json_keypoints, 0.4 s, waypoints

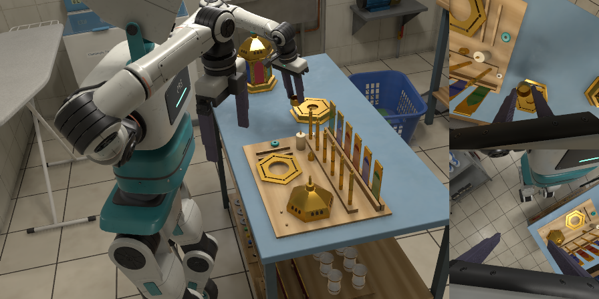R 320 -220 402, 0 0 -100, 32 95 0, 128. L 415 442 127, 13 15 -98, -77 63 0, 39. Base. Camera 534 -1049 982, -21 79 -58, 98 19 -10
{"right": {"points": [320.3, -219.9, 522.3, 296.0, -289.7, 402.3, 343.9, -149.7, 402.4]}, "left": {"points": [400.0, 423.6, 244.9, 392.1, 460.3, 127.2, 437.9, 422.7, 127.3]}, "base": [0.0, 0.0, 0.000]}

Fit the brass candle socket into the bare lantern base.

{"right": {"points": [320.5, -219.9, 522.3, 296.1, -289.8, 402.3, 344.1, -149.7, 402.3]}, "left": {"points": [449.7, 494.6, 222.6, 453.0, 521.4, 105.3, 470.6, 511.9, 105.3]}}
